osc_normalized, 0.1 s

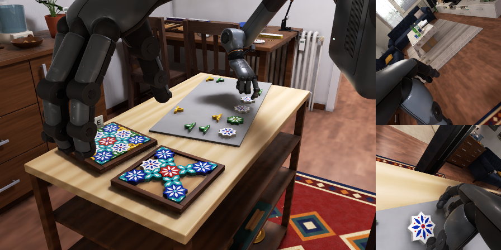R 310 -512 820, 0 1 -100, -48 88 0, 37, tips 17 10 114, 27 83 115, 6 44 75, -13 40 67. L 429 442 1162, 0 1 -100, -49 -87 0, 96, tips 17 13 122, 29 -106 123, 6 -107 125, -18 -107 121. Base. Camera 315 716 1285, 16 -89 -44, -99 -17 -1

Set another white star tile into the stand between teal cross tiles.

[-0.010, -0.020, -0.015, 0.012, 0.006, 0.024, 0.23, 0.000, 0.000, 0.000, 0.000, 0.000, 0.000, 0.000, 0.000, 0.000, 0.000, 0.000, 0.000, 0.000, 0.000, 0.000, 0.000, 0.000, 0.000, -1.00, 0.000, 0.000, 0.000, 0.000, 0.000, 0.000, 0.000, 0.000, 0.000, 0.000, 0.000, 0.000, 0.000, 0.000, 0.000]
